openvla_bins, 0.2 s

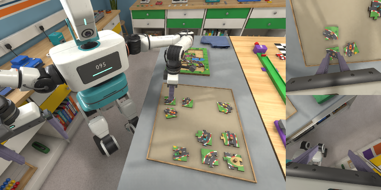R -331 174 476, 8 70 71, -81 47 -36, 128. L 156 3 785, 8 70 71, -18 71 -68, 32. Base. Camera 628, -8 -70 -71

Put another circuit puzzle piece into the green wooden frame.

128 128 128 128 128 128 255 127 137 137 128 128 128 65 128 128 128
